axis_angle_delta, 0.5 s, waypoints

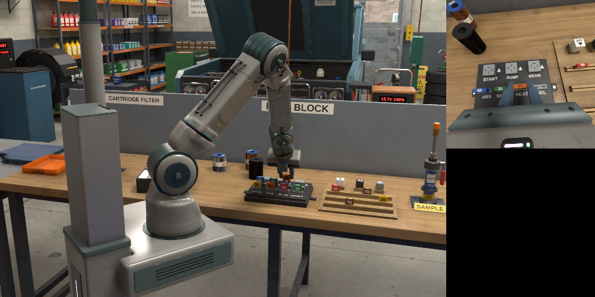R 605 175 77, 47 37 -80, 63 -78 1, 28. Base. Camera -470 -1030 615, 53 80 -27, 83 -56 0

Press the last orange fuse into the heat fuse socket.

position: -0.1 0.0 -1.1; rotation: -0.22 0.96 0.16 0.6; gripper: 0.0
base: 0.0 0.0 0.0
